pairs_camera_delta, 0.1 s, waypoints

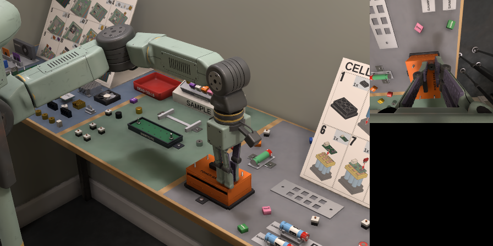R 100 118 1375, 5 87 49, -76 35 -54, 15. Base. Camera 856, -5 -87 -49

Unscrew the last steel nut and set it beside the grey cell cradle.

position x=+0 y=+0 z=+1 rotation rx=-2.0 ry=-36.8 rz=-20.7 grip=-7 | base forward=+0 left=+0 turn_left=+0.0
